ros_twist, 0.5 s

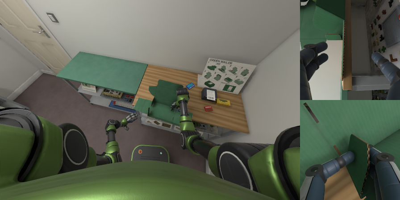R 511 -198 837, 8 29 -95, 60 75 28, 0, tips 0 -1 138, 12 14 150, -12 9 146. L 421 164 794, 56 -82 -10, -5 9 -99, 79, tips 0 49 145, 12 -47 147, -12 -47 147. Base. Camera 94 6 1702, 50 3 -87, 7 -100 0

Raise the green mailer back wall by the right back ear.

right_twist: {linear: {x: -0.006, y: 0.001, z: -0.002}, angular: {x: -0.02, y: -0.06, z: -0.01}}
right_gripper: {position: 0.000}
right_thumb: {thumb_x: 0.000, thumb_y: 0.000, thumb_z: 0.000}
right_index: {index_x: 0.000, index_y: 0.000, index_z: 0.000}
right_middle: {middle_x: 0.000, middle_y: 0.000, middle_z: 0.000}
left_twist: {linear: {x: 0.020, y: 0.016, z: -0.079}, angular: {x: -0.02, y: 0.00, z: -0.07}}
left_gripper: {position: 0.079}
left_thumb: {thumb_x: 0.000, thumb_y: 0.000, thumb_z: 0.000}
left_index: {index_x: 0.000, index_y: 0.000, index_z: 0.000}
left_middle: {middle_x: 0.000, middle_y: 0.000, middle_z: 0.000}
cmd_vel: {linear: {x: 0.000, y: 0.000}, angular: {z: 0.000}}
